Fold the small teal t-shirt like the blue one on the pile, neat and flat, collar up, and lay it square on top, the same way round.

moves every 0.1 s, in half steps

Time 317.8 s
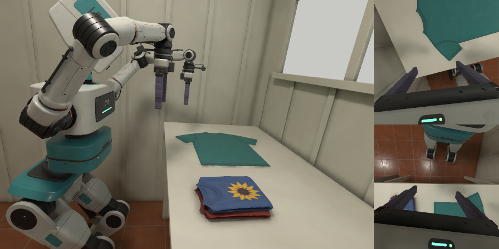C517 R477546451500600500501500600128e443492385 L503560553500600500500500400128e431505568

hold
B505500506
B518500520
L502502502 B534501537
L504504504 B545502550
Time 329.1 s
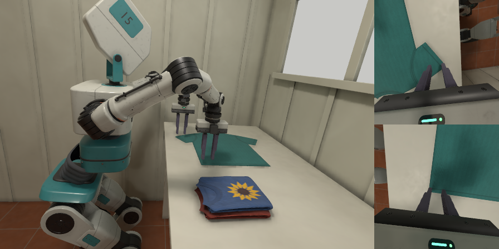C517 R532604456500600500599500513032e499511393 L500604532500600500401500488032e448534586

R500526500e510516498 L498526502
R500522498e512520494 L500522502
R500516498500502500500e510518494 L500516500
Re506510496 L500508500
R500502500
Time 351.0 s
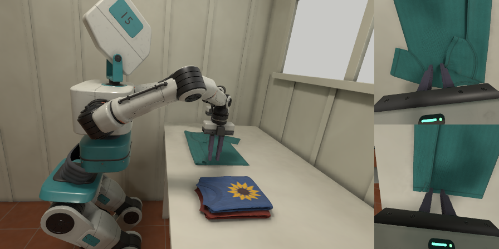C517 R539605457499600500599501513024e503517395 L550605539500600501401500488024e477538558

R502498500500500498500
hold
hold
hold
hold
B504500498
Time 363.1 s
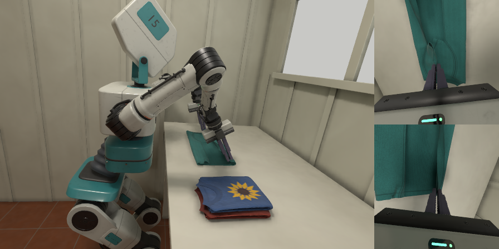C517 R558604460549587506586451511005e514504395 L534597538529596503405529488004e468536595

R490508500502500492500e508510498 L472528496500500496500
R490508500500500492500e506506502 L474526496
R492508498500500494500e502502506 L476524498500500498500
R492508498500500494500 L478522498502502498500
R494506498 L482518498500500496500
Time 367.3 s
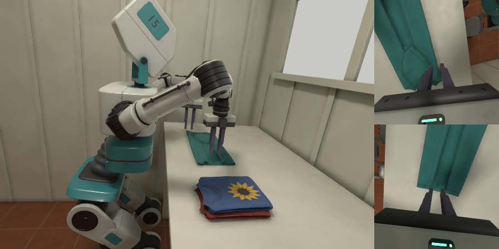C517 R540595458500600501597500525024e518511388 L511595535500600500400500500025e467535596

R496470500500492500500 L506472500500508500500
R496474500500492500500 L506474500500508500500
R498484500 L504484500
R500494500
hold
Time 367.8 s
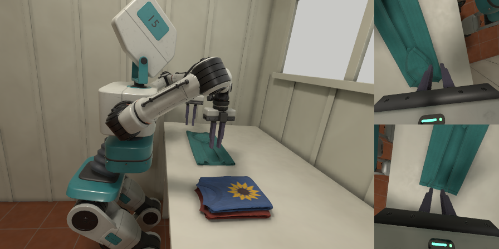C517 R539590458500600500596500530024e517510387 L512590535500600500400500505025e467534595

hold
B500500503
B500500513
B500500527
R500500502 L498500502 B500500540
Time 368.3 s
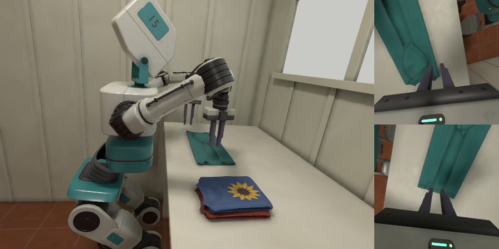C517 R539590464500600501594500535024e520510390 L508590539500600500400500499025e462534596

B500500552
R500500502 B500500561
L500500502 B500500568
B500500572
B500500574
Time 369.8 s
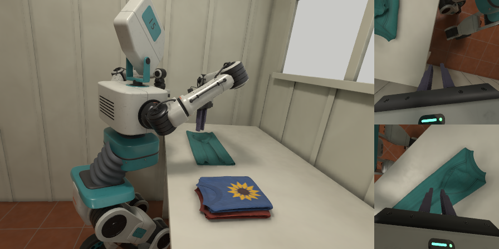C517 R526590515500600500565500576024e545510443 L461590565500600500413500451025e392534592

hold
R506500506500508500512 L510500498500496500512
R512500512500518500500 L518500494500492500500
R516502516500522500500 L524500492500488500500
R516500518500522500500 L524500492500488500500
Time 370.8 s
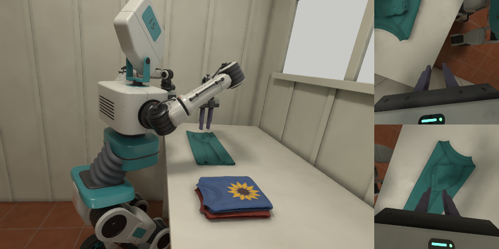C517 R533590523500600500589500546036e543510449 L473590562500600500424500434037e403530592

R520500522500530500500 L530502492500484500500
R518500522500532500500 L530502492500484500500
R518502522500532498500 L530502490500484500500
R518502522500532498500e488496520 L530502490500482500500
R518502522502534500500e488496518 L532502492500482500500
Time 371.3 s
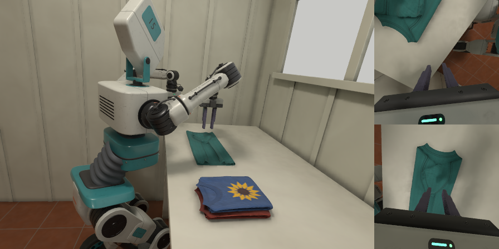C517 R538591528500600499598500521036e541511455 L480591560499600500435500424037e412528591

R518502522502534500500 L532504492500482498500
R518502522500534500500 L532504490500482498500e526488492
R516502524500536500500 L530504490500482500500
R514504522500536500500 L530502492500482500500
R514504522500536500500 L530504492500482500500
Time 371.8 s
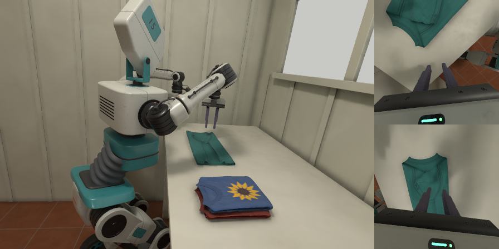C517 R542591535499600500599501484036e539512460 L489592557499600500451500413037e421525589

R514502522500536498500 L528506492500482498500
R512502520500536498500 L528506490500480498500
R510504520500536500500 L528504492500480500500
R510506522502536500500 L528504492500482500500
R510506522502534500500 L528506492500482500500
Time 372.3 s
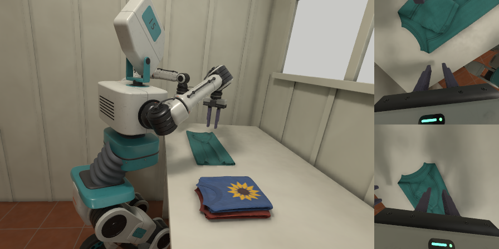C517 R546593541500600500587500451036e536515467 L497593555500600500467500406037e429525587

R508504520500534500500 L526506492500482500500
R506504518500534500500 L526506492500482498500
R504504518500534498500 L524506492500482498500
R504504518500534498500e494516518 L522506494500482500500
R504506518500534500500 L522508494500484500500e520492488
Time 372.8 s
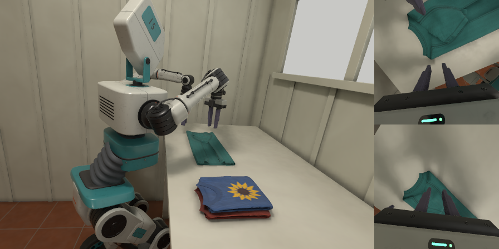C517 R547593545500600500569500428036e533518472 L503595553500600500482500402037e435525584

R502510516500532500500 L522510494500484500500e518494490
R502512516500532500500 L520510494500484500500
R502514516500530500500 L518512494500486500500
R502516514500530500500e498520512 L518512494500486498500
R502516512502528500500e506522510 L516514494500486498500
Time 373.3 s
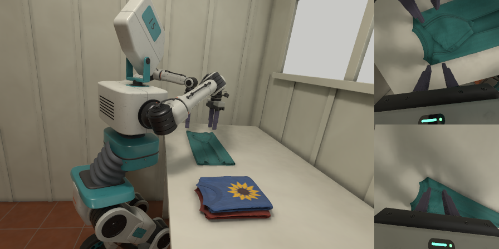C517 R548597550500600500542500409036e532522477 L509598551500600500498500400037e440525582

R502516512500526500500 L516514496500486500500
R502516512500526500500 L514514498500488500500
R500516510500526498500 L512514496500488500500
R500516510500524498500 L512512496500488500500
R500514510500520500500 L512510496500490500500
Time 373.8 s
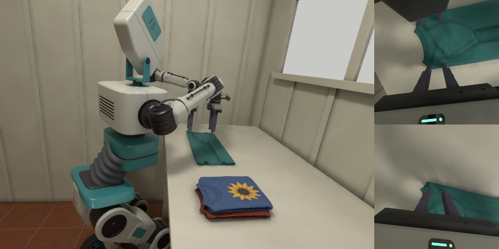C517 R548602553500600500520500402036e531527480 L513602550500600500510500400037e444526580

R502512508500518500500e504520504 L510510498500492500500
R500508504500512500500 L506508498
hold
L500500500
hold
R502500500
R502504500 L500504500
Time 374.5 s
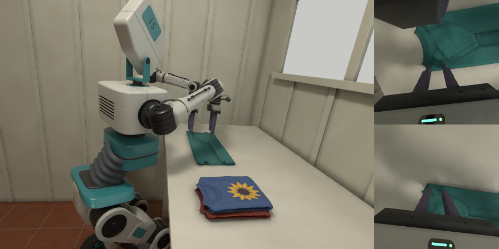C517 R548603554500600500513500401036e531529481 L514603550500600500512500401037e446527580

R502510498 L500510498500498498500
R502516498502500500500 L500516496
R502518498 L500518496
R502516498 L500516496
R500514498 L498514498
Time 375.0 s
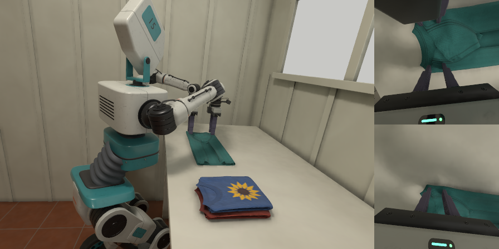C517 R548607553500600501512501401036e533530480 L514607549500600500513500401037e446528580

hold
R500502500 L500502500
hold
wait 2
R500502500 L500504500
R500504500 L500506500
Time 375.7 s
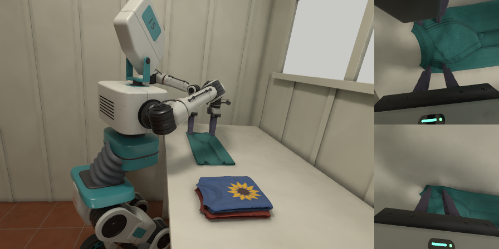C517 R548608553500600501513501401036e533531480 L514608549500600500513500401037e446529580

R500504500 L500508500
R500504500 L500506500
R500504500 L500506500
R500504500
R500504500 L500506500
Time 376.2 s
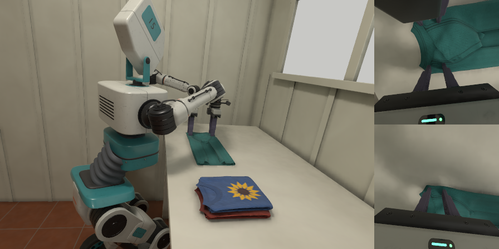C517 R548608553500600501513501401036e533531480 L514609549500600500513500401036e446529580

R500506500
hold
R500504500500500500494 L500506500500500500493
hold
R500506500 L500508500
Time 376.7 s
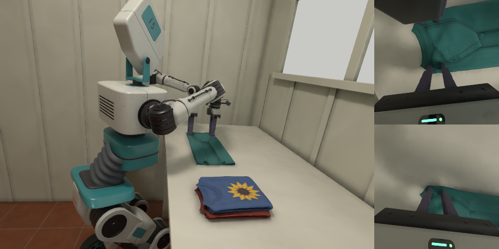C517 R548609553501600501513501401030e533531480 L514609549501600500513500401030e446529580

R500506500500500502497
R500506500500500502490 L500506500
hold
R500506502500500500509
hold
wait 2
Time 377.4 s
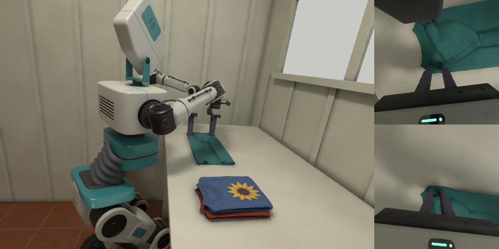C517 R548609553500600501512501401021e533531480 L514609549501600500513500401030e446529580

R500504502
L500508500
R500506500500498500494 L500508500500500500494
L500506500
R500506500
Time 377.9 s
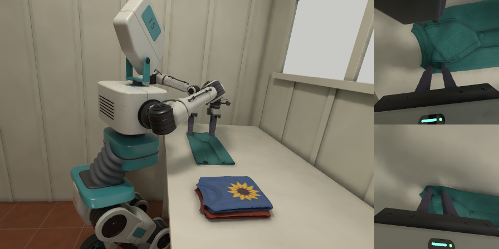C517 R548609553501600501513501401030e533531480 L514609549501600500513500401030e446529580

hold
hold
hold
R500508500500500502493 L500508500500500500494
hold
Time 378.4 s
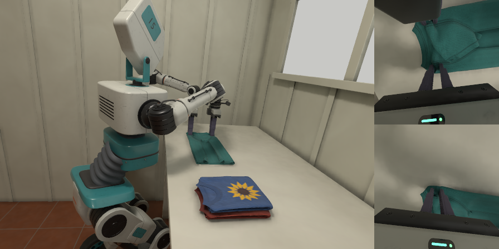C517 R548609553500600501513501401018e533531480 L514609549501600501513500401019e446529580

R500506502500500500493 L500506500498500500493
hold
R500506500500500500495 L500508502500500500495
R500506500
L500506500
R500508500
hold
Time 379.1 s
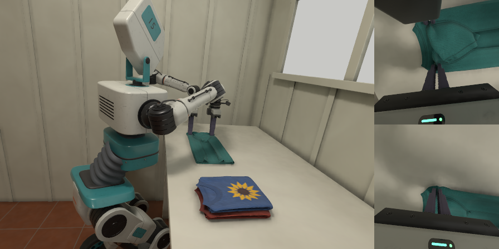C517 R548609553501600501513501401007e533531480 L514609549501600500513500401008e446529580

hold
R500496492500502502500 L500496492500500502500
R500484484500502504500 L502484484502502502500
R502478476502500502500 L504478476504502502500
R504474470504500502500 L502476470504500502500
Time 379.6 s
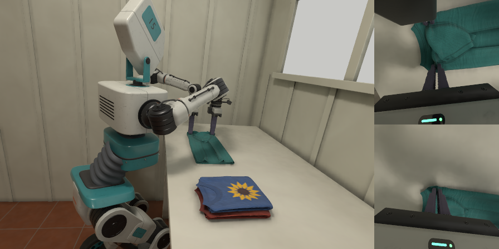C517 R548606550499600501513502401006e536528476 L514606546499600502512502401007e448528578

R506474466506500502500 L504476466504500500500
R506476464506500502500 L506476464506500500500
R502484476504500500500 L502484476
hold
R500500500
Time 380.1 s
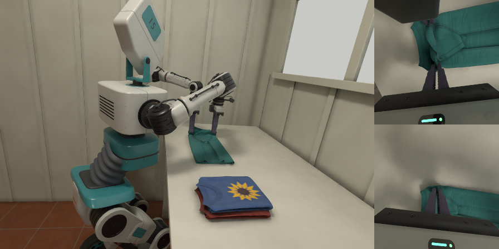C517 R549601543499600506513506401006e541521466 L515601539499600505512505401007e452524574

hold
hold
L500500500
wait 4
R500500500500500500495 L500500500500500500495
hold
hold
hold
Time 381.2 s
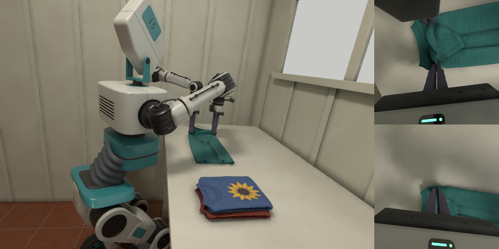C517 R550601543499600506513506401006e541521466 L515601539499600505512505401004e452524574

hold
hold
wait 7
R500490498502500500500 L500490498502500500500
R500480494504500500500 L500480494504500500500
R500472490506500500500 L502474490506500500500
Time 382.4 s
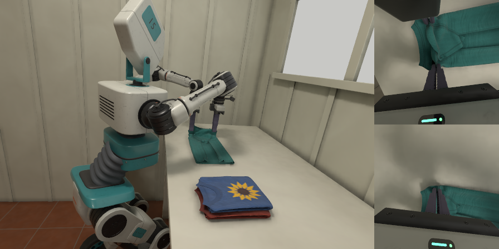C517 R550598543499600507513508401004e541520464 L515598538499600507512507401004e452523573

R500470488506500500500 L502470488506500502500
R502468486506500500500 L502466484506500502500
R504466480506500500500 L502466480506500500500
R504464474506500502500 L502466474508500500500
R504466468508500502500 L504466468508500502500
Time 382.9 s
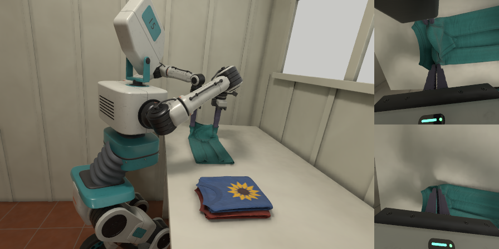C517 R550590538499599513513513402004e543514455 L515590534499599513512513402004e455518568

R504468460508500502500 L506468460508500502500
R506470454508500502500 L506468456508500500500e520474454
R506472454508500502500 L506474454508500500500e520474452
R506478454508500502500 L506478454508500500500
R506484454506500500500 L506484454508500502500
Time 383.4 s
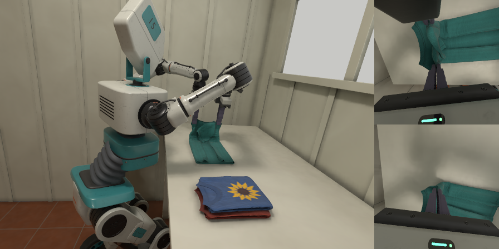C517 R552582525497598522512522403004e547510437 L517582521498598521512522403004e461512555

R506488456506500500500 L504486456508500502500
R504488460506500502500 L504490458506500500500
R504492462506500502500 L506492462506500500500
R504494466 L504494468
R504496474502500500500 L502496474504500500500
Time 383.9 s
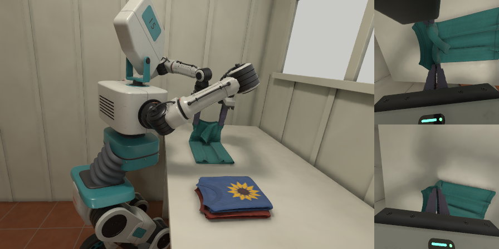C517 R553580515497596527512527404004e548511423 L518580511496596526512527404004e466510544

R502498486 L502498486
hold
hold
hold
hold
R500500500502500500500
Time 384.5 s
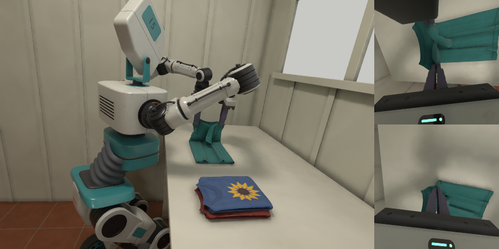C517 R553579514497596527512527405004e548511421 L519579509497596527512528405004e467510542

hold
hold
hold
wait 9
R500500502 L498500502 B500500499
B500500498
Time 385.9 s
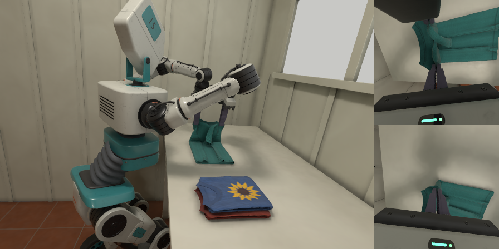C517 R553579514497596528512528405004e548511420 L519579509497596527512528405004e467510543

R498500504 L500500502 B500500496
R498500504 L500500502 B500500495
R498500506500498500500 L498500504500498500500 B500500493
R496500508 L496500506 B500500492
R496500510500498500500 L496500508500498502500 B500500491
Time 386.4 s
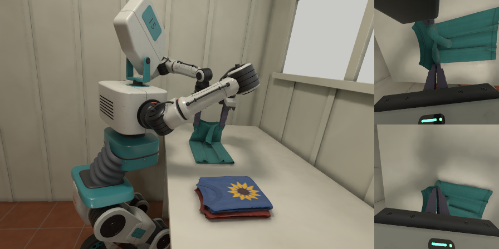C517 R554580512497596527511528405004e548511419 L519579508497596527511527404004e468510543

R496500512500496500500 L496500510500496502500 B500500489
R494500514 L494500510500496500500 B500500488
R492498518502496500500 L492500512500496500500 B500500486
R492498520502496500500 L492500514500496500500 B500500485
R492500520500494500500e496494522 L492500514502496500500 B500500484
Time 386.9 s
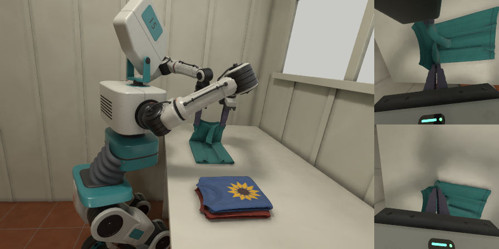C517 R554579511497596528510528405004e546511418 L520579507497596527509527404004e471510544

R492502524500494500500 L492500516502494500500e490492508 B500500483
R490500526500494500500 L490500518500494500500e488492512 B500500482
R488500526500494500500 L490500518500494500500e490494516 B500500481
R488500528500494500500 L490500522500492500500 B500500480
R488500530502494500500 L490500522500492500500 B500500479
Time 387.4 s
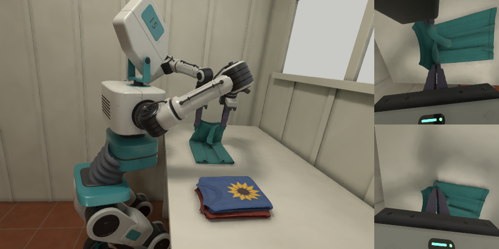C517 R555579509498596527509527404004e542510417 L520580506498596527509528404004e474508545

R488500532502492500500 L488500522500492500500 B500500479
R486498534500492500500 L488500524500492500500 B500500478
R486498534500492500500 L488498526500492502500 B500500477
R486500536500492500500 L488500524500492502500 B500500477
R486500536500492500500 L486500524502492500500 B500500476
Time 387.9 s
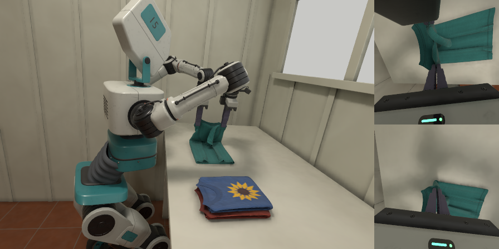C517 R555579508498596527508528404004e538511417 L521580505497596527508527404004e478508548

R486500538500492500500 L486500526502492500500 B500500476
R486500538502490500500 L486498528500490500500 B500500476
R486502538502490500500 L486500528500490500500 B500500476
R484500538500492500500 L486500528500490500500e484492522 B500500475
R484500538500492500500 L486500526500492500500e484492520 B500500475
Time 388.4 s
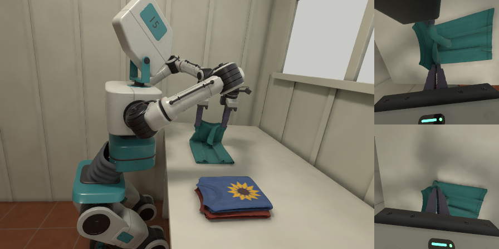C517 R556579508498596528507528404004e534512418 L521579505498596528508528404004e482507550

R484500540502490500500 L484500528500492500500 B500500476
R486500540502490500500 L486500528500490500500 B500500476
R486498540500490500500 L486500528500490502500 B500500476
R486500538500492500500 L486500528502490502500 B500500476
R484500538500492500500 L486500528502490500500 B500500477
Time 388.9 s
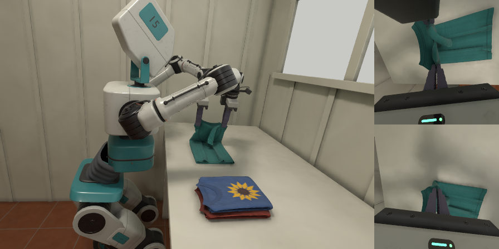C517 R556580507498596528507528404004e530514419 L521580505498596528507528404004e487507552

R486500538500490500500 L486500526500492500500 B500500478
R486500538500490500500 L486500526500492500500 B500500478
R486500538500492500500 L488500526500492500500 B500500479
R486500536502492498500 L488500526500492500500 B500500480
R486500534502492498500 L488500526500492500500 B500500481
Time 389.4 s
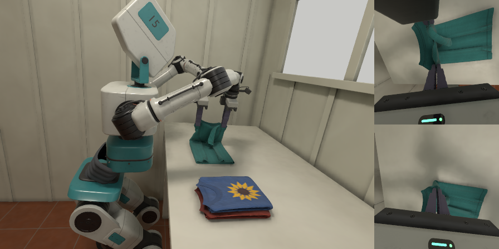C517 R556579508498596528508528404004e526515421 L521580505498596527507528404004e491507554

R488500532500492500500 L488500522500492500500e484494518 B500500481
R488500530500492502500 L488500520502492502500 B500500482
R490500530500494500500 L490498522502492502500 B500500484
R490500530500494500500 L490500522500492500500 B500500485
R488500528500494500500 L490500520500494500500 B500500486
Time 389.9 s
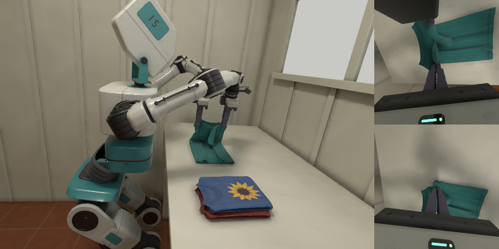C517 R555579508498596527508528404004e522518423 L520580506498596528508528404004e494506556

R490500524500494500500 L490500518500494500500 B500500487
R492500522500494500500 L492500516500494500500 B500500489
R492500522502496500500 L492500514500496500500 B500500490
R492500520502496500500 L494500512500496500500 B500500491
R494500516500496500500 L494500512500496500500 B500500493
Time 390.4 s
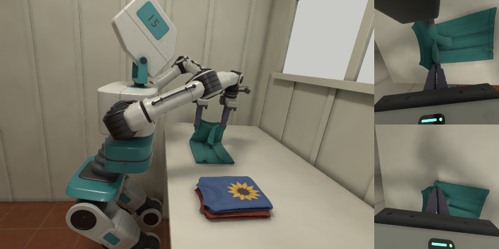C517 R555579509497596528509528404004e519519425 L520579506497596527509528404004e495506557

R494500514500496500500 L494500510500496500500 B500500494
R496500514 L496500510 B500500496
R496500510500498500500 L498500506500498500500 B500500497
R496500508 L498500506
R498500506500498500500 L496500504
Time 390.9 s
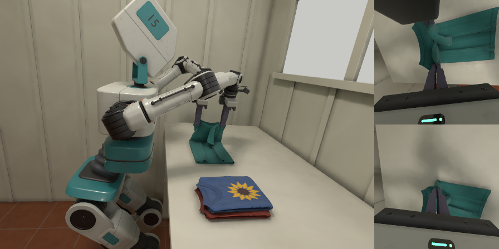C517 R554579511497596528510528404004e518520428 L520580507497596527510527404004e495507559

R500500504 L498500504502498500500
R500500504
L500500500
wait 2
R500500500
hold
